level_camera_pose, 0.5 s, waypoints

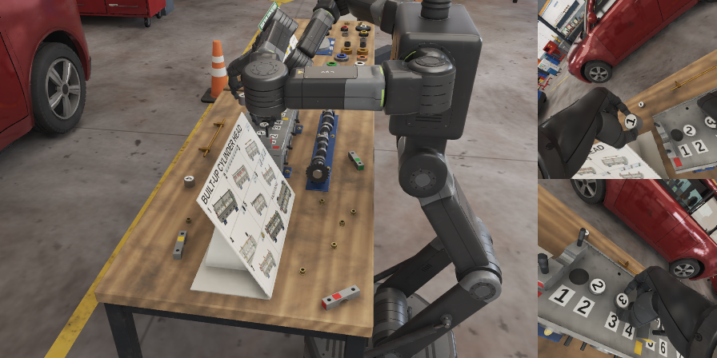R -25 727 1445, 0 100 -1, -98 0 18, 19, tips 15 23 125, 16 69 125, 6 45 63, -10 43 56, -22 41 51. L -79 568 1301, 0 100 0, 100 0 -7, 16, tips 15 -24 124, 15 -66 126, 6 -45 63, -10 -43 56, -22 -41 51. Base. Camera 860, -1 55 84, 100 1 0
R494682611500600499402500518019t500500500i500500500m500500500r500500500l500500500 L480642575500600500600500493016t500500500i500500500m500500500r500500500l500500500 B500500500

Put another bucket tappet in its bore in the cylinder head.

R494665616500600499400500508041t500485500i499515500m500499510r500498507l501498507 L480642575500600500600500493001t500482495i502518494
